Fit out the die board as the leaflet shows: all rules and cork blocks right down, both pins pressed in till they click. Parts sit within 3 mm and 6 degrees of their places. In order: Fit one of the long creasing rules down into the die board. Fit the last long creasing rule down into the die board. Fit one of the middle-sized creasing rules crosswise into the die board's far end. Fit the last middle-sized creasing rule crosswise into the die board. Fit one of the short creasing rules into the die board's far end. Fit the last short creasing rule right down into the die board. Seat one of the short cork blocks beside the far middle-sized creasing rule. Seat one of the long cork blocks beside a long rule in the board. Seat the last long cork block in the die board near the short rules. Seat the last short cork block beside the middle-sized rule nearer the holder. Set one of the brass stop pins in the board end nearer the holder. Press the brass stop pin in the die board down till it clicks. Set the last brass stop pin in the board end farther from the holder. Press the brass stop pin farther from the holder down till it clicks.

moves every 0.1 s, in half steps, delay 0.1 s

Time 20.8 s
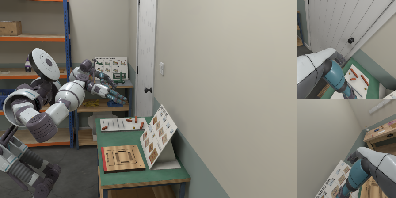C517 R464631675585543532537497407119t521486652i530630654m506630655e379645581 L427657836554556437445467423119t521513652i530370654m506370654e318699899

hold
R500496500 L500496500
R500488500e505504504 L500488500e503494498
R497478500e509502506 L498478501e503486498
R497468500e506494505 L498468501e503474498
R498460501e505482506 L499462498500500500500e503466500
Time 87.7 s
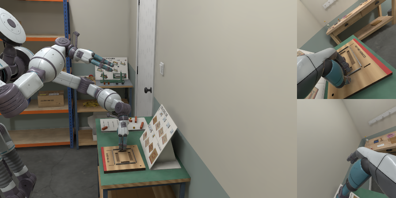C517 R451573632585543532537497407119t521486652i530630654m506630655e360599544 L467719682501600496478504597014t521460653i534426655m510426654e388648791

L499474506
L495464516500498500500i500499500
L488464534500492500500
L478470554500484503500
L469478573500474503500e461476581
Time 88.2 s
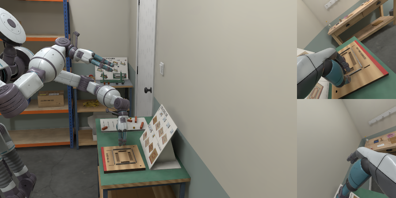C517 R451573632585543532537497407119t521486652i530630654m506630655e360599544 L466711687501600496474504596013t521459653i534425655m510426654e387645796

L464480589500468503500
L460482597501464502500
L458486598501462502500
L458488598500462503500
L459488600500464503500e428476581
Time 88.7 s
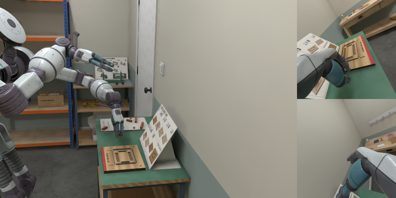C517 R451573632585543532537497407119t521486652i530630654m506630655e360599544 L456707710501600497446503584013t521459653i534425655m510426654e373639819

L458494601501464502500e427474576
L458494601501462502500
L458496601500462503500
L459494600501462502500
L459496600502462503500
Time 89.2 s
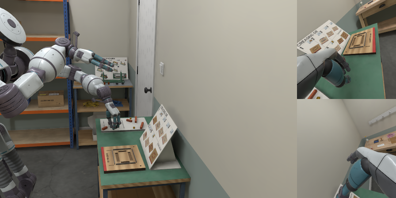C517 R451573632585543532537497407119t521486652i530630654m506630655e360599544 L446705736501600497421502561013t521459653i534425655m510426654e354634839

L457500599502464503500
L459500600501464502500e424466546
L459500600501462502500e425462543
L459502600501462502500
L458504601501462502500
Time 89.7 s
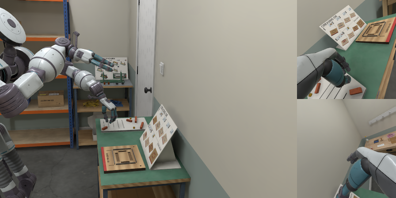C517 R451573632585543532537497407119t521486652i530630654m506630655e360599544 L436704763500600498405501531013t521459653i534425655m510426654e334626852

L458506601503462500500
L459506600503462500500
L460508594501464502500
L464512589501468502500
L468514578501472502500
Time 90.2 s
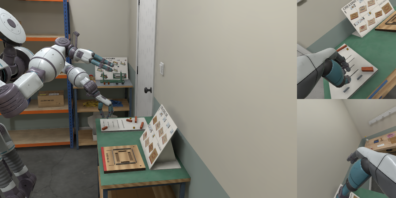C517 R451573632585543532537497407119t521486652i530630654m506630655e360599544 L425706788500600499400500499013t521459653i534425655m510426654e315617859

L474518566503476500500
L480522550503480500500
L485528534501488502500
L493528518501494502500
L498524507
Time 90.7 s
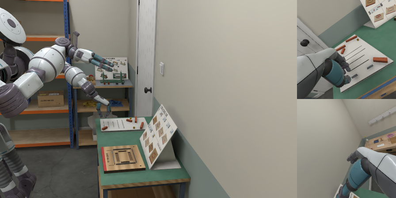C517 R451573632585543532537497407119t521486652i530630654m506630655e360599544 L420711802500600499402500482013t521459653i534425655m510426654e308612861

L500516500
L500508500
hold
hold
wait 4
L501502492
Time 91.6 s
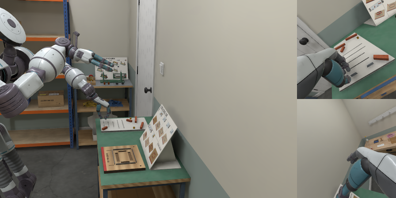C517 R451573632585543532537497407119t521486652i530630654m506630655e360599544 L420714802499600500402500481013t521459653i534425655m510426654e308613861

L505506484
L506514478
L506520478
L504522485
L501518494
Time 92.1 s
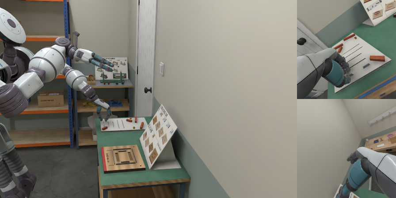C517 R451573632585543532537497407119t521486652i530630654m506630655e360599544 L421717798499600500402499481013t521459653i534425655m510426654e311617860

L500512500
L500508500
L500506500
L500506500
hold
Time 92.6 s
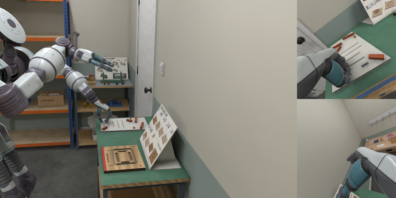C517 R451573632585543532537497407119t521486652i530630654m506630655e360599544 L421720798500600500402500481013t521459653i534425655m510426654e312618860

hold
Lt500496500i500504500m500503500
Lt500495500i500506500m500505500
Lt500494500i500506500
Lt500494500i500507500m500505500
Lt500494499m500505500
Lt500497499i499502499m499501500
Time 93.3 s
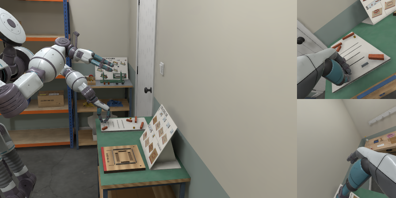C517 R450573632585543532537497407119t521486652i530630654m506630655e360599544 L421720798499600500402499481001t521454654i534433655m510432655e312618860

Lt501494498i499503498m499501499
Lt501491497i499504498m499502498
Lt501490497i499505498m500504498
hold
hold
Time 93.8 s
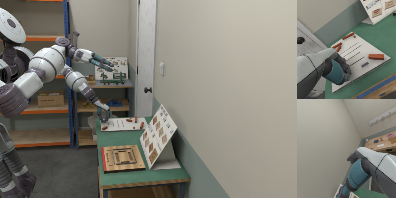C517 R451573632585543532537497407119t521486652i530630654m506630655e360599544 L421720798499600500402499481000t521452653i534434655m509433654e312619860

hold
L500490500
L500476500
L500458497
L500450490
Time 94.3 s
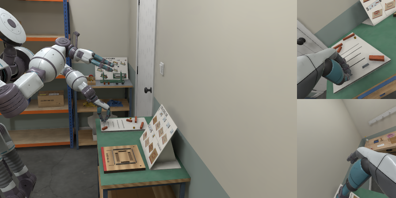C517 R451573632585543532537497407119t521486652i530630654m506630655e360599544 L421717798500600500402500481000t521452653i534434654m509433654e312618860

L506454468500506500500e508486501
L514464438499514498500e525506494
L522474412499522498500e540524487
L524482398500528500500e551536482
L526484391500530500500e561540478
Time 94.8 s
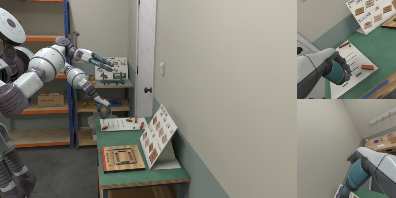C517 R451573632585543532537497407119t521486652i530630654m506630655e360599544 L424707784500600500400500492000t521452653i534434654m509433654e315617859

L525486389500530500500e564540475
L525488389497530500500e566538471
L525490389497532500500
L525492389499532498500
L525492389499530498500
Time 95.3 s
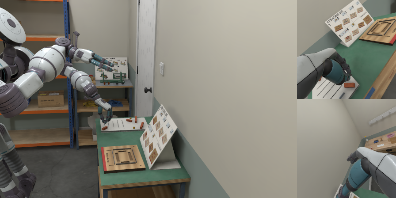C517 R451573632585543532537497407119t521486652i530630654m506630655e360599544 L430704755500600499402500520000t521452653i534434654m509433654e332628852

L525492389499530498500e576532454
L525494389499530498500e578526450
L525496389499530498500
L526494387497532500500
L525496389497532500500
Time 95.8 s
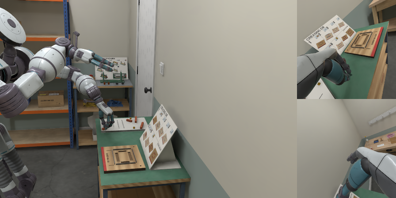C517 R451573632585543532537497407119t521486652i530630654m506630655e360599544 L437702723501600498412501548000t521452653i534434654m509433654e355638836

L525498389499530498500e574518435
L525498389499530498500e573512431
L525498389499530498500e572510426
L525498389499530498500e567510423
L525500389498530497500e565510420
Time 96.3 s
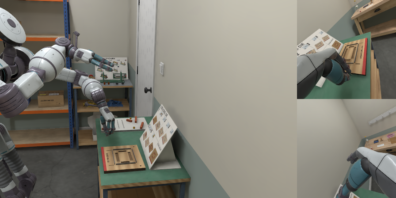C517 R451573632585543532537497407119t521486652i530630654m506630655e360599544 L442702697501600498427502568000t521452653i534434654m509433654e370640821

L527500388498530497500e563506416
L525504389499530498500
L525502389499530498500
L525504389499530498500
L525504389498530497500
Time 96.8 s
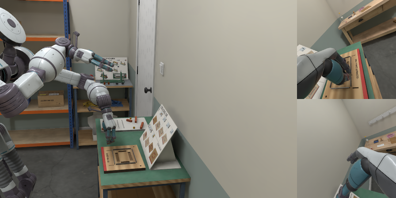C517 R451573632585543532537497407119t521486652i530630654m506630655e360599544 L449702668501600497448503585000t521452653i534434654m509433654e386642799

L526506391498530497500e545498399
L524510398499528498500
L521510405499526498500
L518512417498522497500
L516516431498518497500
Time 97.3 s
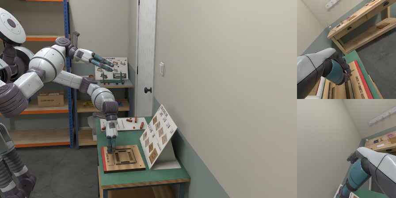C517 R451573632585543532537497407119t521486652i530630654m506630655e360599544 L454705641501600496472504596000t521452653i534434654m509433654e397643772

L512522452499512498500
L507526470499506498500t500492498i499504499m499505498
L505526486
L502520496e500502493
L500510500500500500500e502496499
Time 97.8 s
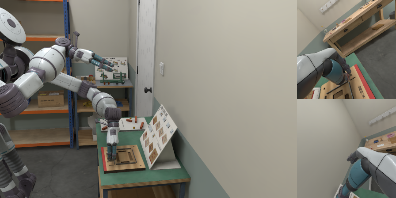C517 R451573632585543532537497407119t521486652i530630654m506630655e360599544 L457711632501600495479505598000t521452653i534434655m509433654e398646759

Le502498499
hold
hold
L500500500
hold
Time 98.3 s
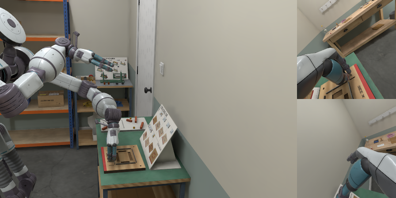C517 R451573632585543532537497407119t521486652i530630654m506630655e360599544 L457711632501600495479505598000t521452653i534434655m509433654e398646759

L498502501
hold
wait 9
L500502500502500499500
L499506498503498500500
L499508498502498503500
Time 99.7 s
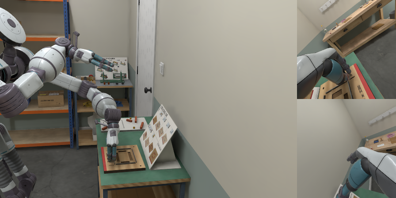C517 R451573632585543532537497407119t521486652i530630654m506630655e360599544 L456712632501600496479504598000t521452653i534434655m509433654e398646758

L499510498502498503500
L499512498
L499512498
L500512500
hold
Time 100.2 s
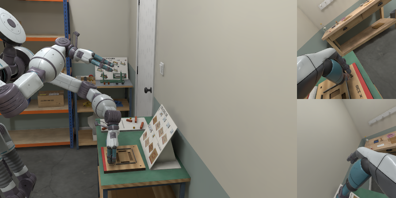C517 R451573632585543532537497407119t521486652i530630654m506630655e360599544 L456715632500600497478503597000t521452653i534434655m509433654e398647757

L500506500
L500506500
L500506500
L500506500
L500506500
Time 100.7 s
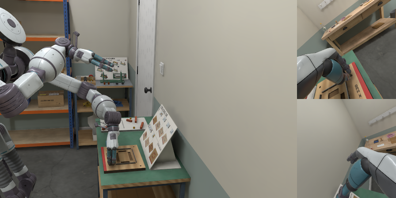C517 R451573632585543532537497407119t521486652i530630654m506630655e360599544 L456716632500600497478503597000t521452653i534434655m509433654e398648757

L500508500
L500506500
L500506500
L501506502
L500506500
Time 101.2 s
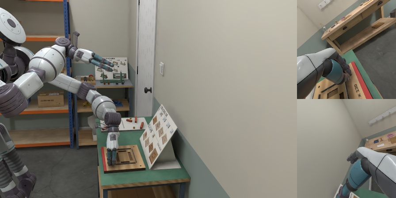C517 R451573632585543532537497407119t521486652i530630654m506630655e360599544 L456718632500600497478503597000t521452653i534434655m509433654e398649756

L500506500
hold
hold
Lt500494498i499503499m500503498
L500500500t500498499i500501499m500501499
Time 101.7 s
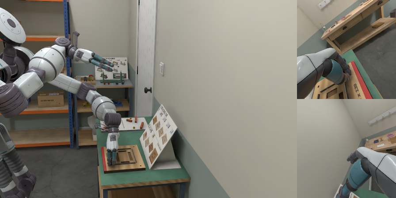C517 R451573632585543532537497407119t521486652i530630654m506630655e360599544 L456719632500600497478503597000t521452653i534434655m509433654e397649756

Lt500501500i500499500m500499500
hold
Lt500501500i500499500m500499500
Lt500501500i500499500m500499500
Lt500503500i500497500m500497500
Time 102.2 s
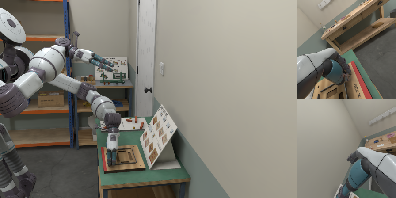C517 R451573632585543532537497407119t521486652i530630654m506630655e360599544 L456719632500600497478503597001t520453653i534432655m509431654e397649756

Lt500507500i500494500m500494500
Lt501507500m500495500
Lt501506500
hold
Lt501502500
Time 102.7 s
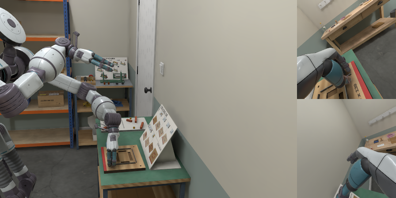C517 R451573632585543532537497407119t521486652i530630654m506630655e360599544 L456719632500600497478503597015t521461653i534426655m509426654e397649756

hold
Lt501500500
Lt500499500
L500498500
L500488500t500498500
L501478502
L498468511500498500500
L493466525500496500500
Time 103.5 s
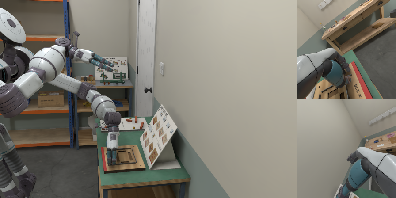C517 R451573632585543532537497407119t521486652i530630654m506630655e360599544 L456717632500600497478503597013t522460653i534426655m509426654e398648757

L488468548500490500500e498480558
L484474569501482502500e492480580
L478480588500474503500e483486597
L475484598500470503500
L476484605501470502500
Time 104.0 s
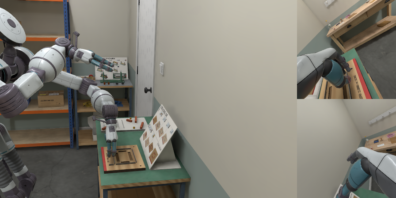C517 R451573632585543532537497407119t521486652i530630654m506630655e360599544 L453709645500600497466503594013t522459653i534426655m509426654e396644773

L476486605501470502500
L474490606501468502500
L475494608500468503500e450496594
L475492608501468502500e448492591
L475494608501468502500e444492586
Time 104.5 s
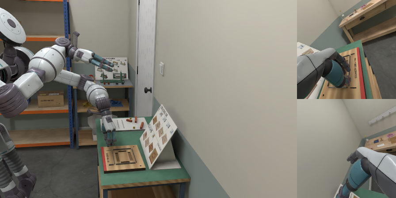C517 R451573632585543532537497407119t521486652i530630654m506630655e360599544 L447706673501600497441502580013t522459653i534426655m509426654e385644800

L474496606501468502500e441494581
L475496608501468502500e438492578
L475496608501468502500e438490574
L475498608501468502500e435488570
L475498608502468503500e434486566
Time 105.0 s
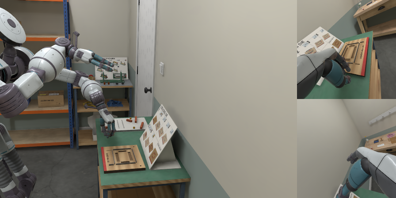C517 R451573632585543532537497407119t521486652i530630654m506630655e360599544 L441704701501600498420502560013t522459653i534426655m509426654e369642822

L475498608501468502500e432482563
L474500606501468502500e432480560
L474502606503468500500e432478556
L477502607503468500500e432476553
L477502607501468502500e431472548
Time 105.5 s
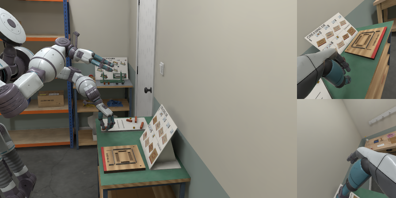C517 R451573632585543532537497407119t521486652i530630654m506630655e360599544 L435704729500600498406501534013t522459653i534426655m509426654e352637839

L474506606501468502500e432470546
L475504608501468502500
L475506608501468502500
L477508607503470500500
L478510598503472500500
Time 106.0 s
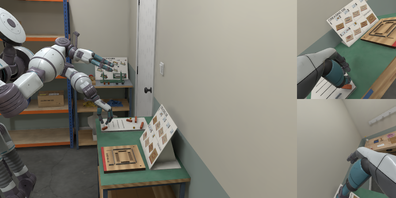C517 R451573632585543532537497407119t521486652i530630654m506630655e360599544 L429705757500600499400500506013t522459653i534426655m509426654e333629851

L480512587501472502500
L482514576501476502500
L486518565501482502500
L490524547503488500500
L494528529502492499500
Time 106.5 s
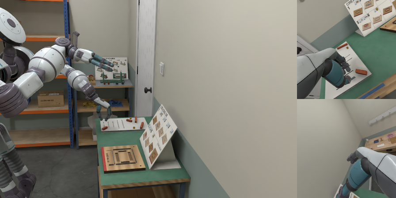C517 R451573632585543532537497407119t521486652i530630654m506630655e360599544 L424708779500600500401500484013t522459653i534426655m509426654e321623857

L497526512
L498522504
hold
L500504500
hold
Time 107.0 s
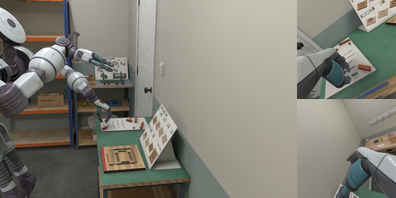C517 R451573632585543532537497407119t521486652i530630654m506630655e360599544 L423714783500600500402500480013t522459653i534426655m509426654e319624857

hold
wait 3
L503504490e512502496
L506508481
L509516476498500501500
L508522477
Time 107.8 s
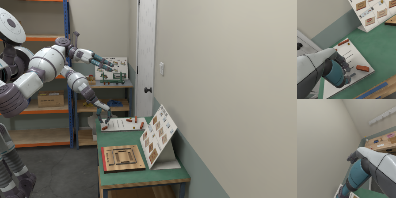C517 R451573632585543532537497407119t521486652i530630654m506630655e360599544 L424715781500600500402500481013t522459653i534426655m509426654e321624856

L504522485
L501518494
L500512500
L498510501
L500506500
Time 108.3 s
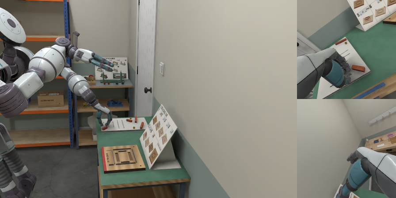C517 R451573632585543532537497407119t521486652i530630654m506630655e360599544 L425719778500600500402500480013t522459653i534426655m509426654e324628855

L500504500
Lt499499500i500499500
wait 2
Lt500497500i500504500m500503500
Lt500495500i500505500m500504500
Li500506500m500504500
Lt500495500i500506500m500505500
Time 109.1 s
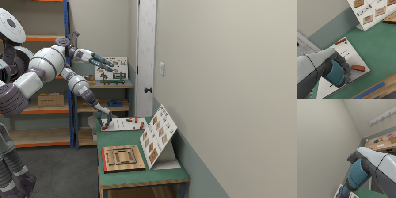C517 R451573632585543532537497407119t521486652i530630654m506630655e360599544 L425720778500600500402500480008t521457653i534428655m509428654e324628854

Lt500495500i500506500m500505500
Lt500495500m500505500
Lt500498499i500502499m500500499
Lt500495498i499503499m500501499
Lt501491497i499504498m500502498
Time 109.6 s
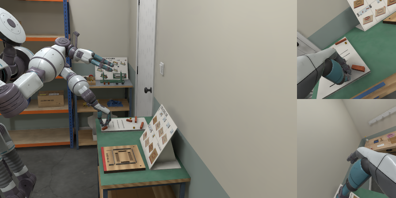C517 R451573632585543532537497407119t521486652i530630654m506630655e360599544 L425720778500600499402500480000t522454654i534434655m509433655e324628855

Lt501490497i498505498m500504499
hold
Li499506498
Lm499504498
hold
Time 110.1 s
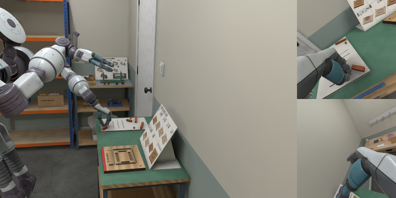C517 R451573632585543532537497407119t521486652i530630654m506630655e360599544 L425720778500600500402500480000t522452653i534434655m509433654e324628854

hold
L500494500
L500480500
L500462500
L501452494500498500500
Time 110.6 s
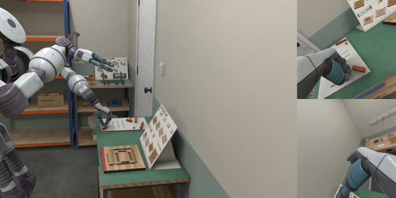C517 R451573632585543532537497407119t521486652i530630654m506630655e360599544 L425717778500600500402500480000t522452653i534435655m509433654e324628855

L506452471500490500500
L512460446501482502500e551522478
L518470427503472500500e574542462
L521476420503466500500e588558447
L520484416503462500500e595564437
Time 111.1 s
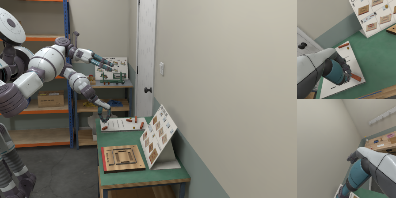C517 R451573632585543532537497407119t521486652i530630654m506630655e360599544 L427707767500600500406500466000t522452653i534435655m509433654e331630851

L518488417503462500500e600564426
L520488416503462500500e600560416
L519490414503460500500e597560409
L520492413503460500500e592556399
L520496416504462502500e585554397
